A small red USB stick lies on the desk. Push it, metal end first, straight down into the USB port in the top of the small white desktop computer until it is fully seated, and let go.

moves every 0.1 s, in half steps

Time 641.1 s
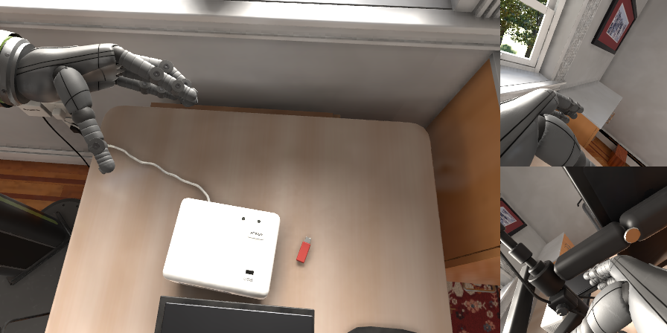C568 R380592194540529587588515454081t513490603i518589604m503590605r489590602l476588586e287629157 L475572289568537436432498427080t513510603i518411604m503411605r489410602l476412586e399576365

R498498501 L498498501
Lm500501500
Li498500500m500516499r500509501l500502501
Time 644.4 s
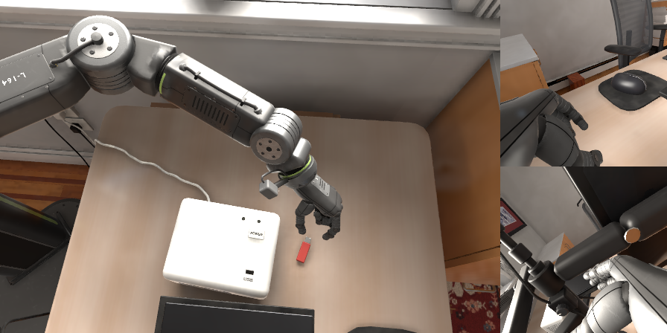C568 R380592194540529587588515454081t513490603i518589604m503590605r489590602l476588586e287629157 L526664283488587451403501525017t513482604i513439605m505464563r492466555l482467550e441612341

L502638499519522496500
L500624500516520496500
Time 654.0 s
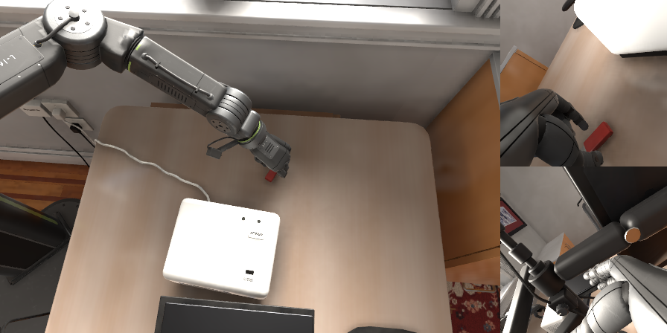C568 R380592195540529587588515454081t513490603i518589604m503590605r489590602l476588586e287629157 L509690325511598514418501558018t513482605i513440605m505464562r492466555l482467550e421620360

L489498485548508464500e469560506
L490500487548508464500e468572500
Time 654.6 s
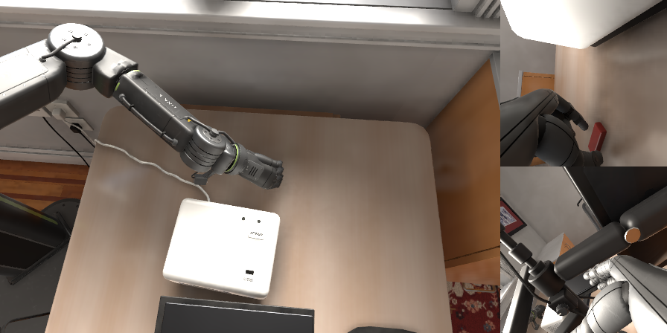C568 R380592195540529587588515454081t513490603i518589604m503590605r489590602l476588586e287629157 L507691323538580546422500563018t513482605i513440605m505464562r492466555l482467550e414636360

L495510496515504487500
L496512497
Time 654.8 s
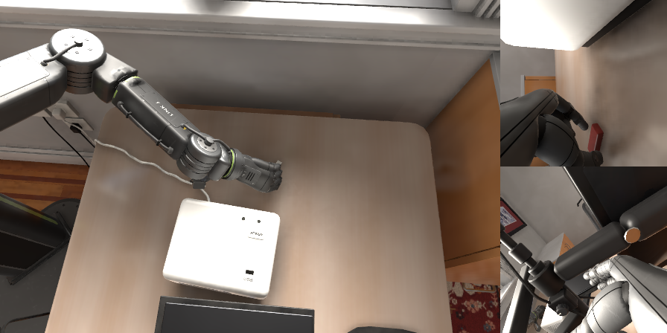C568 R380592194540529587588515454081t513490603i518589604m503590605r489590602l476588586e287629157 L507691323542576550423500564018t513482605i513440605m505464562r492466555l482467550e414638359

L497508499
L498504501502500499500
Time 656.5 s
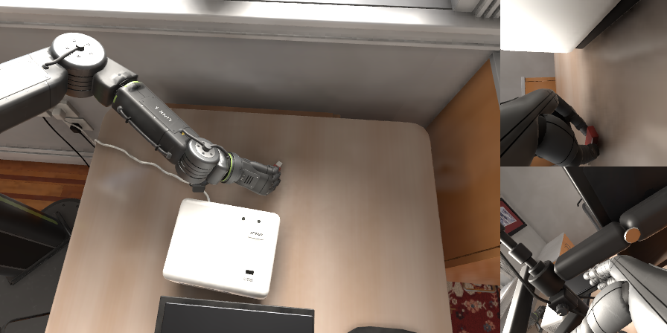C568 R380592194540529587588515454081t513490603i518589604m503590605r489590602l476588586e287629157 L507693322543574551423500564005t513474604i513448606m505463560r492466553l482467548e414639359

Lr500500498l501500498
Lm500500497r500500498l500500498
Lr500500498l500500498
hold
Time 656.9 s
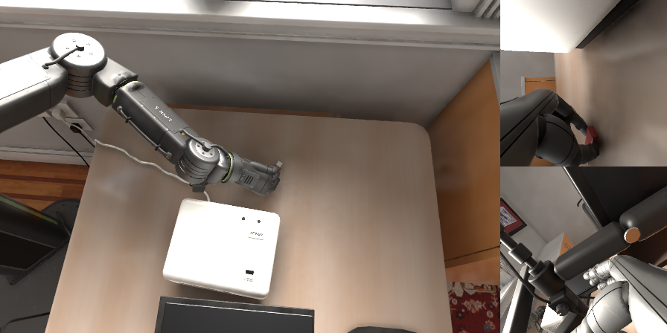C568 R380592194540529587588515454081t513490603i518589604m503590605r489590602l476588586e287629157 L507693322543574551423500564005t513474604i513448606m506463557r492466551l482467545e414639359

Lm500500498r500500498l500500498
hold
L498496501t501487496i502515495m500500498r500499498l500499499
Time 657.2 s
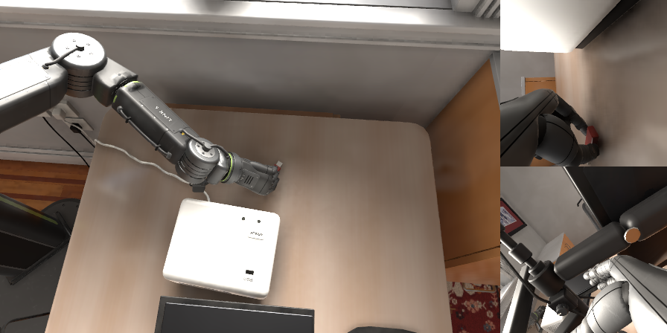C568 R380592194540529587588515454081t513490603i518589604m503590605r489590602l476588586e287629157 L507693322543574551423500564005t513474604i513448606m506463555r492466549l482467544e414639359

L498486501i502514495m500500498l500499499
L503466501495500498500t501488496m500499498
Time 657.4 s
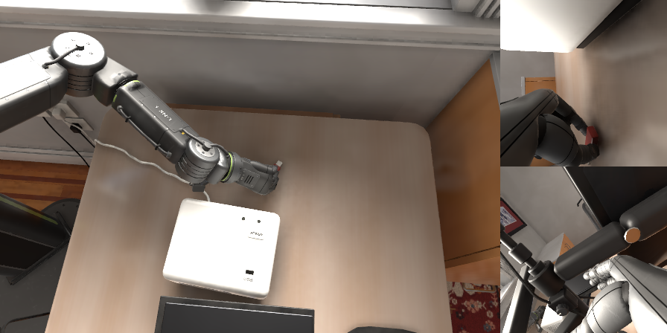C568 R380592195540529587588515454081t513490603i518589604m503590605r489590602l476588586e287629157 L507692322543574551423500564005t512474604i513449606m506463554r492466548l482466544e413639359

L510446497483498498500t501492498i501509497r499499499l500499499
L518428487467494498500t501495499i501506499m500499500l500499500
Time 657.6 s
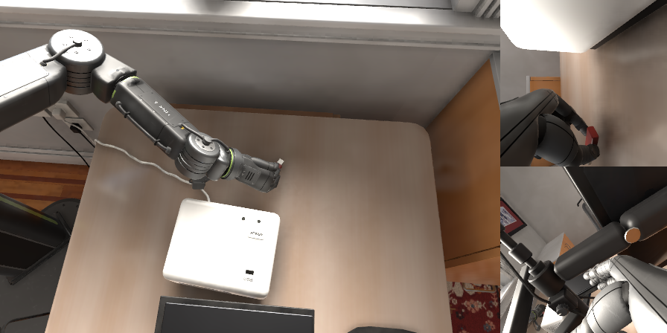C568 R380592195540529587588515454081t513490603i518589604m503590605r489590602l476588586e287629157 L508687322543577548423504564006t512475605i513449606m506462553r492465548l482465543e413638359

L528416473450490496500m500500502r500499501l500500501
L532406455436488497500r500500502l500501502
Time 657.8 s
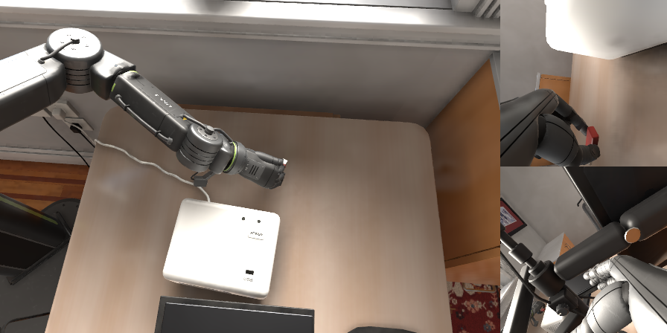C568 R380592195540529587588515454081t513490603i518589604m503590605r489590602l476588586e287629157 L511681319542583537421513560007t513475605i513448606m506462554r492465548l482465544e413637360

L529402438428488499500i501506498m500501503e516500491
L519404423426490503500t501493498i501507498e519498489
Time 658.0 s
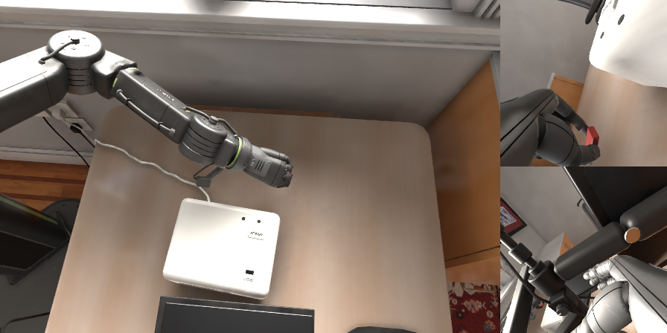C568 R380592195540529587588515454081t513490603i518589604m503590605r489590602l476588586e287629157 L513673313541589521419525553007t513475605i513448606m506463556r492465549l482466545e414637359

L510406412426492507500t501491498i501508498m500500501e523502485
L499412404426494512500t501490497i501509497m500500499r500500499e524502482
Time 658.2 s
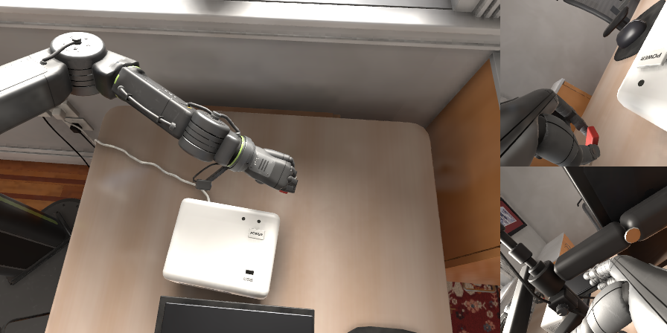C568 R380592195540529587588515454081t513490603i518589604m503590605r489590602l476588586e287629157 L514666305539592503417534545006t513475605i513448606m506463556r492465549l482466545e416637358

L488420401427496518500t501490497i501510497m500500498r500499499l500499499e523506480
L479430402429496524500t501489497i502511496m500500498r500499498
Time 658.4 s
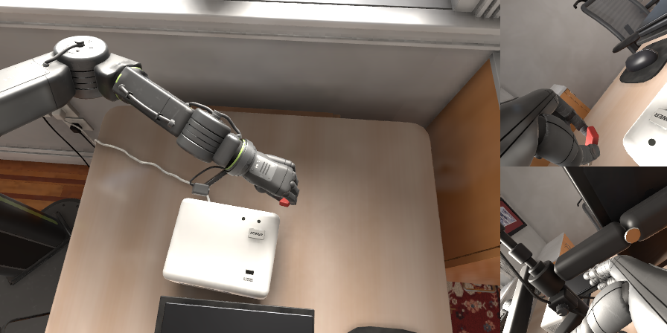C568 R380592195540529587588515454081t513490603i518589604m503590605r489590602l476588586e287629157 L513659296534593484415538536006t513475604i513449606m506463555r492465549l481466544e418638357

L468440403432498529500t501488497i502511496m500499498l501499498
L461452407435498535500
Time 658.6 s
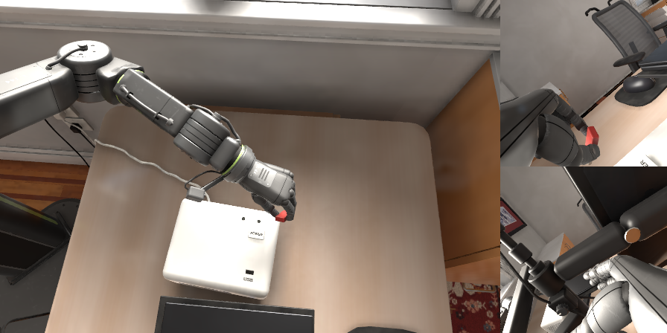C568 R380592195540529587588515454081t513490603i518589604m503590605r489590602l476588586e287629157 L510655288527590467411537528006t513475605i513449606m506462554r492464548l482465543e420639355

L455462413438500540500t501489497l500500499
L450476420440500545500
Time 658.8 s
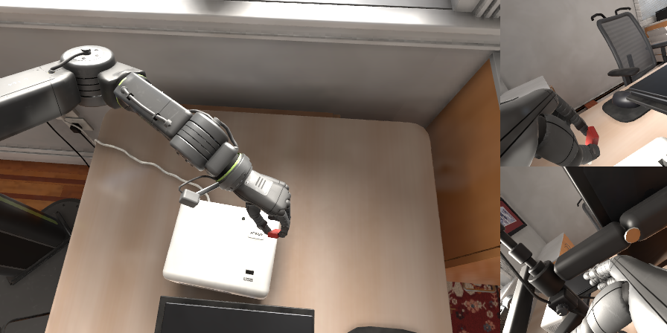C568 R380592195540529587588515454081t513490603i518589604m503590605r489590602l476588586e287629157 L507652280517586451407531522006t513475605i513449605m506462553r492464547l482465543e421640353

L445486427442502549500
L447500438449502547500e498520488
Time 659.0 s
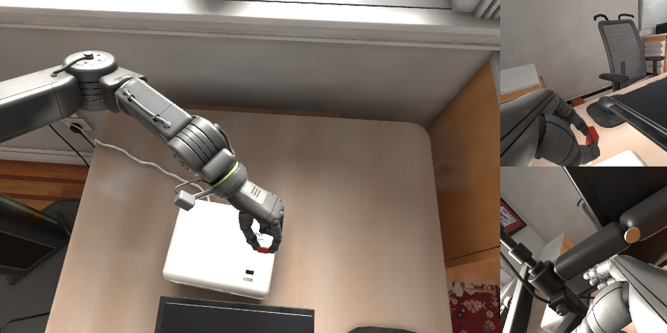C568 R380592194540529587588515454081t513490603i518589604m503590605r489590602l476588586e287629157 L502650273505578438404521518006t513475605i513449605m506462553r492464547l481465543e421641352

L455510452458502540500
L469518469472500527500
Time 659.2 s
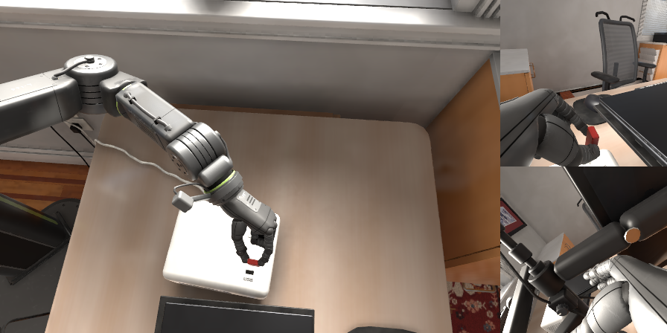C568 R380592194540529587588515454081t513490603i518589604m503590605r489590602l476588586e287629157 L498651269497570429402512516006t513475605i513449605m506462553r492464547l481465543e421643351

L482522485486500515500
L492518493t501492498i501508498
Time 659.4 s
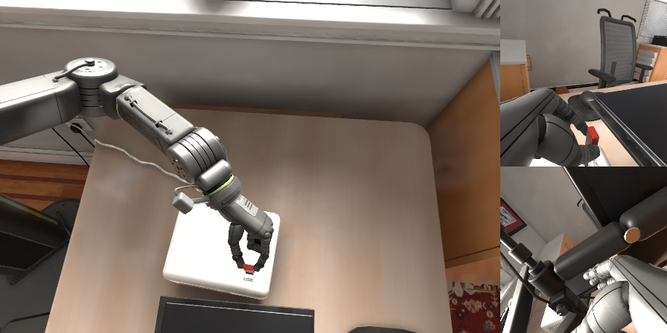C568 R380592194540529587588515454081t513490603i518589604m503590605r489590602l476588586e287629157 L497653268494568426402509516006t513475605i513449605m506462553r492464547l481465543e420645350

Lt501495499i500505499m500501501r500500501l501500501
Lt501494499m500501502l501500502
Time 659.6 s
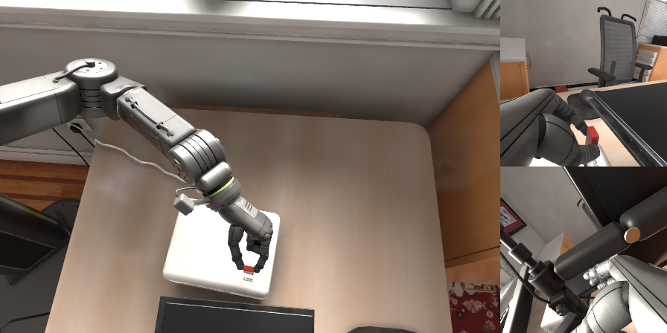C568 R380592194540529587588515454081t513490603i518589604m503590605r489590602l476588586e287629157 L497654268494567426402508516007t513475605i513448606m506463554r492464548l482465543e420645350

Lr500501502l501501502
Lt501494498m500500502
hold
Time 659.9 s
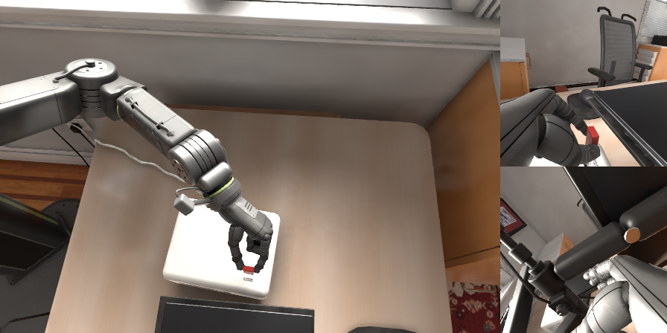C568 R380592194540529587588515454081t513490603i518589604m503590605r489590602l476588586e287629157 L497654268494567426402508516006t513475605i513448606m506463555r492465549l482466545e420645350

L497500502
L497502502
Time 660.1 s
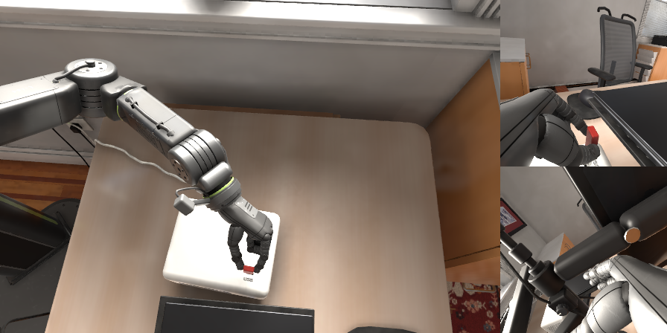C568 R380592194540529587588515454081t513490603i518589604m503590605r489590602l476588586e287629157 L497654268494567426402508516007t513475604i513448606m506463556r492465550l482466545e420645350

L498504501497502499500
L499506503497504499500
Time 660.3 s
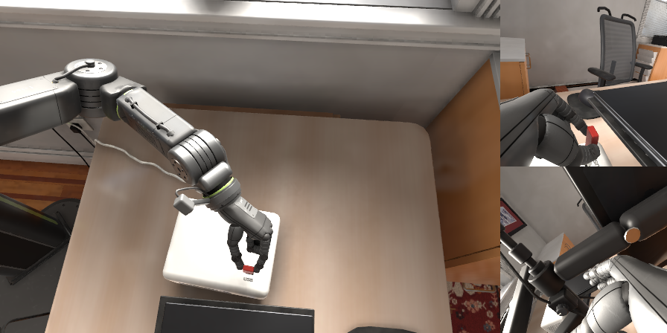C568 R380592195540529587588515454081t513490603i518589604m503590605r489590602l476588586e287629157 L497655268494567426402508516007t513475604i513448606m506463556r492465550l482466545e420645350

L499508503
L499508503
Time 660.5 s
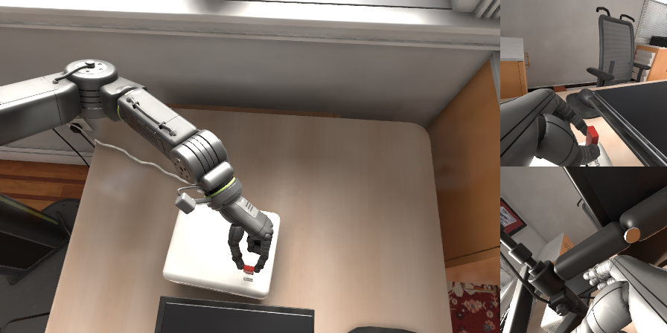C568 R380592194540529587588515454081t513490603i518589604m503590605r489590602l476588586e287629157 L497655268493567426402509517007t513475604i513448606m506463556r492465550l482466545e419646350

L498506501
L498504501
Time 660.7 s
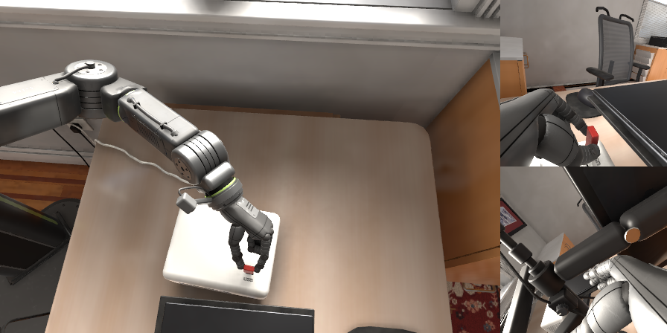C568 R380592195540529587588515454081t513490603i518589604m503590605r489590602l476588586e287629157 L497656268493566426402509518007t513475604i513448606m506463556r492465550l482466545e419646350

L497504499
L497506499
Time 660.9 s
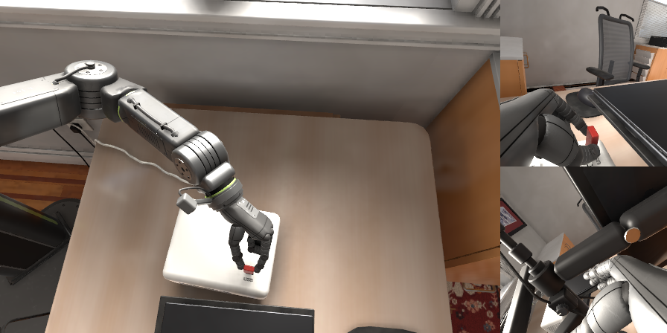C568 R380592195540529587588515454081t513490603i518589604m503590605r489590602l476588586e287629157 L497657268493566426402509518007t513475604i513448606m506463556r492465550l482466545e419646350

L498506501
L498504501
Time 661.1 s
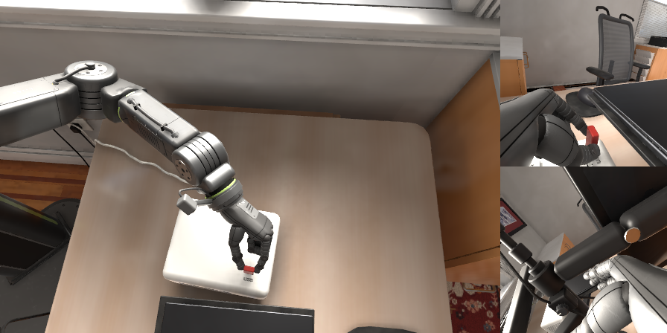C568 R380592195540529587588515454081t513490603i518589604m503590605r489590602l476588586e287629157 L497657268493566426402509518006t513474604i513448606m506463556r492465550l482466545e419647350

Lt499495499m500500501r500500501l500500501
Lt499494499i501508498
Lt499493498i502509497m499500500
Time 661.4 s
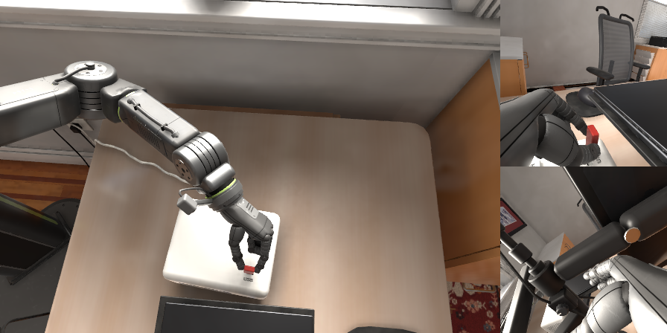C568 R380592194540529587588515454081t513490603i518589604m503590605r489590602l476588586e287629157 L497657268493566426402509518006t514474604i513448606m506463557r492465550l482466546e419647350

Lt499492498i502510497m500500499r500500499l500499499
Lt499491497i502511496m500500498r500499498
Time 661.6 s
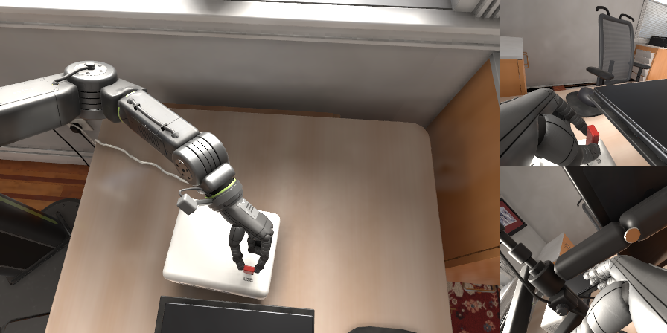C568 R380592194540529587588515454081t513490603i518589604m503590605r489590602l476588586e287629157 L497657268493566426402509518006t514474604i513448606m505463556r492465550l482466546e419647350

L498500501t499489497i501512496m500500498l500499498
L498496501m500500498r500499498
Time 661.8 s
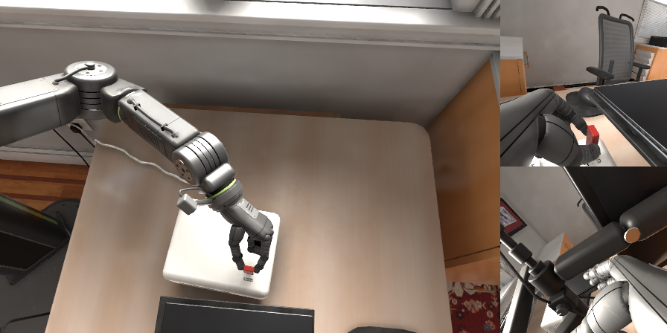C568 R380592194540529587588515454081t513490603i518589604m503590605r489590602l476588586e287629157 L497657268493566426402509518006t514474604i513449606m506463555r492464549l482465544e419647350

L498494501m500499498
L500492500l500500499
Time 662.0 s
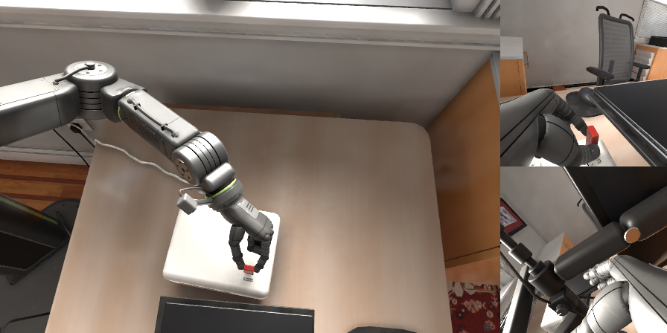C568 R380592194540529587588515454081t513490603i518589604m503590605r489590602l476588586e287629157 L497657268493566426402509518006t513475604i513449605m506463554r492464548l482465544e419646350

Lt499492498i501508498
Lt501495499i501505499m500501501l501500500
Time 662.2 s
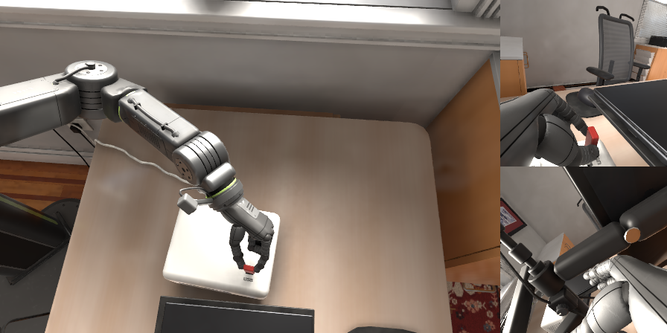C568 R380592194540529587588515454081t513490603i518589604m503590605r489590602l476588586e287629157 L497657268493567426402509518007t512475604i513449606m506462553r492464548l481465543e419646350

Lt501494499m500501502r500501501l501501501
Lm500501503r500501502l501501502
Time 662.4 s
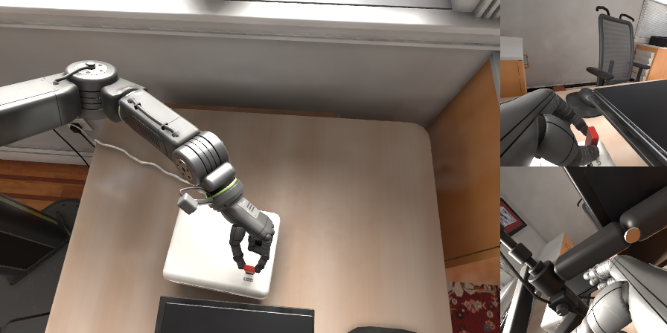C568 R380592195540529587588515454081t513490603i518589604m503590605r489590602l476588586e287629157 L497656268493567426402509518007t512475605i513448606m506463555r492465548l482466544e419646350

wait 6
L496500500
L493500499
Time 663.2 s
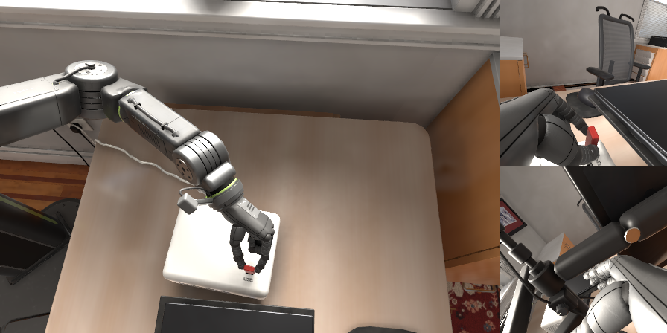C568 R380592194540529587588515454081t513490603i518589604m503590605r489590602l476588586e287629157 L497656268493566426402509518006t512475605i513448606m506463556r492465550l482466545e419646350

hold
L496500500
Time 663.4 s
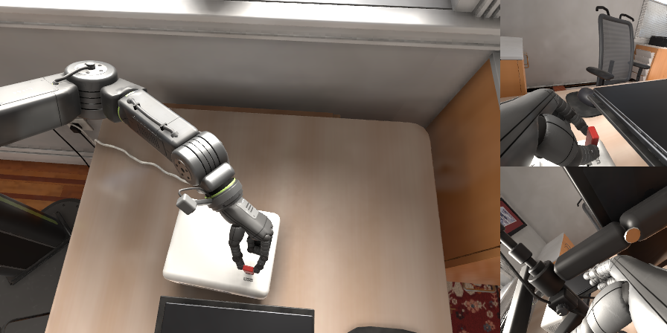C568 R380592195540529587588515454081t513490603i518589604m503590605r489590602l476588586e287629157 L497657268493567426402509518006t512475605i513448606m506463556r492465550l482466545e419646350

L496502500t502494498m500500501r500500501l500500501
L497506499
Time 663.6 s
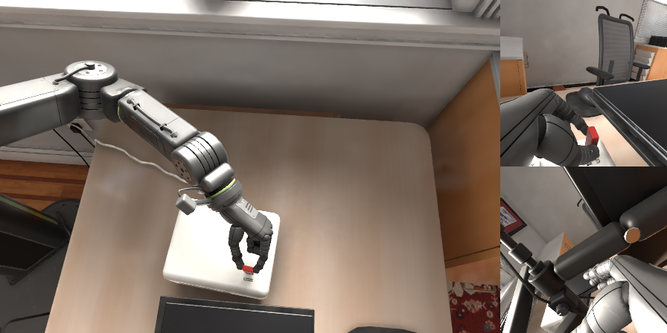C568 R380592195540529587588515454081t513490603i518589604m503590605r489590602l476588586e287629157 L497657268493567426402509518006t512475605i513448606m506463556r492465550l482466545e419647350

hold
L498502501
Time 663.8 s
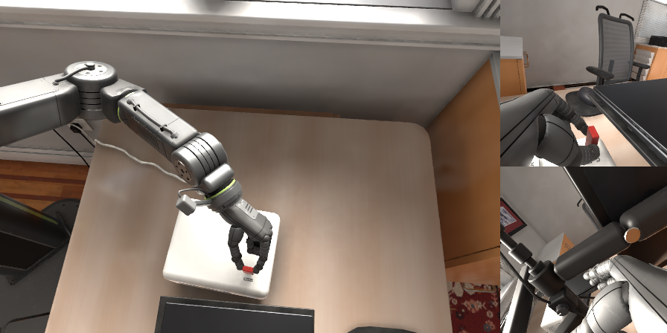C568 R380592195540529587588515454081t513490603i518589604m503590605r489590602l476588586e287629157 L497658268493567426402509518006t513475604i513448606m506463557r492465551l482466546e419647350

hold
hold
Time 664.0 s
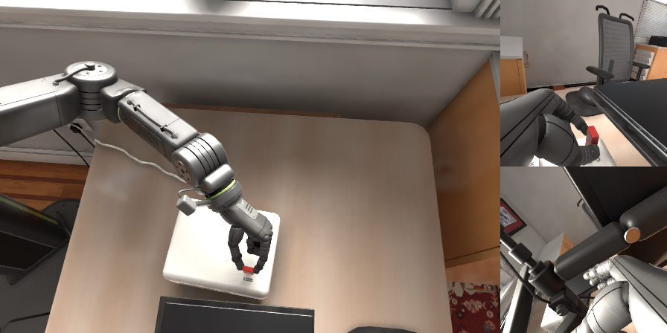C568 R380592194540529587588515454081t513490603i518589604m503590605r489590602l476588586e287629157 L497658268493566426402509518006t513475604i513448606m506463557r492465551l482466546e419647350

hold
L497502499
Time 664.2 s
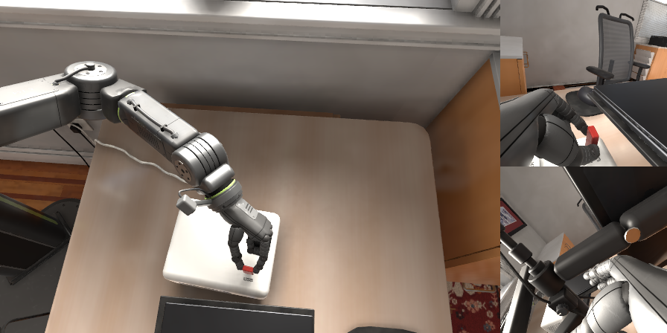C568 R380592195540529587588515454081t513490603i518589604m503590605r489590602l476588586e287629157 L497658268493566426402509518006t513475604i513448606m506463557r492465551l482466546e419647350

L497506499
L498508501
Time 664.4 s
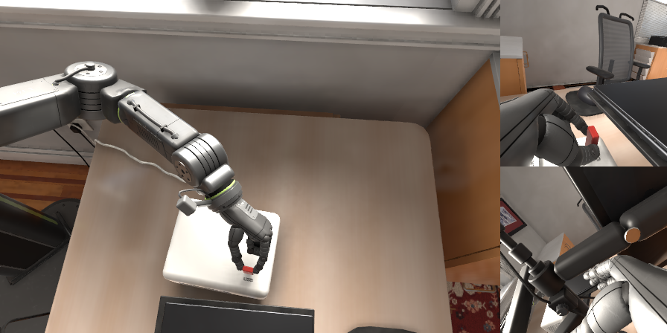C568 R380592195540529587588515454081t513490603i518589604m503590605r489590602l476588586e287629157 L497658268493567426402509518006t513475604i513448606m506463557r492465551l482466546e419647350

L498510501
L498510501
